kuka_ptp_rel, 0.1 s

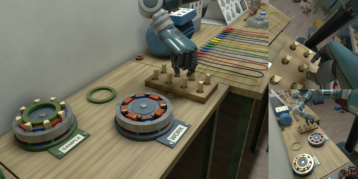R joints 91 40 -99 83 119 -108 -131, 472 -177 82, -2 0 -100, -100 7 2, 12, tips 15 28 124, 15 66 125, 6 44 74, -10 40 65, -21 39 58. Torso joints 604. Base. Camera 180 420 418, 54 -66 -51, -79 -60 -6

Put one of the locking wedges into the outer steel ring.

PTP_REL {A1 -0.04, A2 0.17, A3 0.07, A4 0.16, A5 -0.11, A6 0.00, A7 -0.32}
GRIP(12.4)
